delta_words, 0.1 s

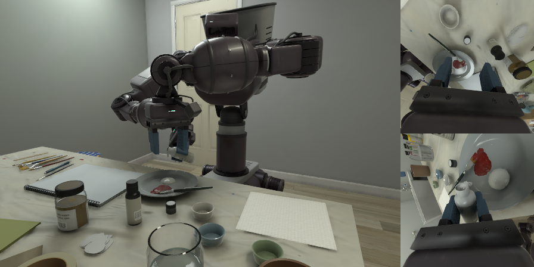R -68 223 743, -1 64 -76, -45 68 58, 33. L -77 145 553, 0 100 -1, -89 -1 -46, 58. Camera 318, 0 20 98, 100 1 0

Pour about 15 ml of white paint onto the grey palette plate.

R left 3 up 14 near 1 tipnear 15 ccw 8 tipleft 14 close 8 L right 0 tipaway 0
